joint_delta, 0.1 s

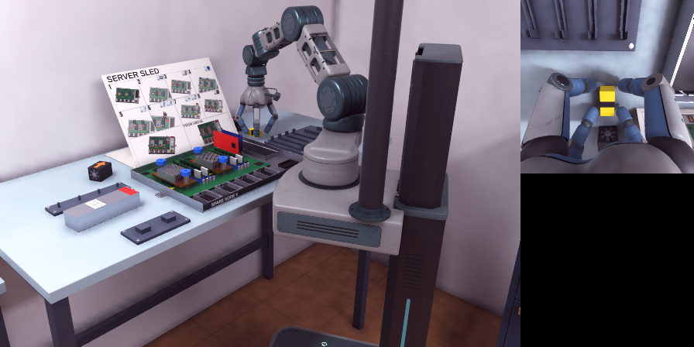R joints 89 -49 42 81 0 57 -61, 416 -464 27, 0 0 -100, 94 35 0, 53, tips 0 -36 157, 36 0 158, 0 36 158, -36 0 157. Torso joints 583. Base. Camera -149 1161 584, 30 -87 -39, -95 -32 0

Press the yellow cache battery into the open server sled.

R500500500501500499500491t500504500i495500500m500495500r505500500 B500500500
